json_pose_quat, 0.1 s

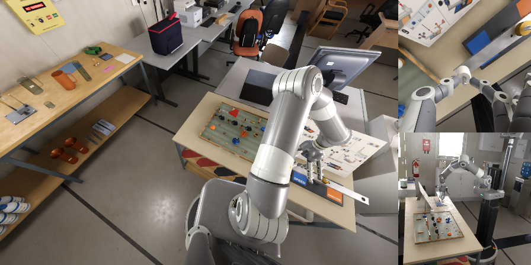R 437 -328 148, -8 -1 -100, -83 -56 7, 22, tips 0 -24 176, 30 125 157, 0 21 178, -30 122 159. Base. Camera 7 174 925, 52 14 -85, 25 -97 0
{"arm": {"position": [0.437, -0.328, 0.148], "rotation": [0.023, 0.883, -0.468, -0.031], "gripper": 0.022, "thumb": [0.000, -0.024, 0.176], "index": [0.030, 0.125, 0.157], "middle": [0.000, 0.021, 0.178], "ring": [-0.030, 0.122, 0.159]}, "base": [0.000, 0.000, 0.000]}

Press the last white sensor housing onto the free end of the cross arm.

{"arm": {"position": [0.439, -0.325, 0.170], "thumb": [0.000, -0.023, 0.176], "middle": [0.000, 0.022, 0.178], "ring": [-0.030, 0.126, 0.156]}}
